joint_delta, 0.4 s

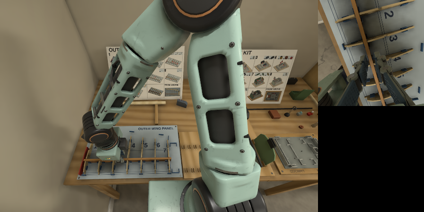R joints -13 32 54 135 -56 37 20, 216 293 924, 8 0 -100, 100 1 8, 17. Torso joints 405. Base. Head -1 52. Camera -5 135 1535, 62 -1 -78, -1 -100 0

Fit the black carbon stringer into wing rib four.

R756416628557602494297497 B500500500
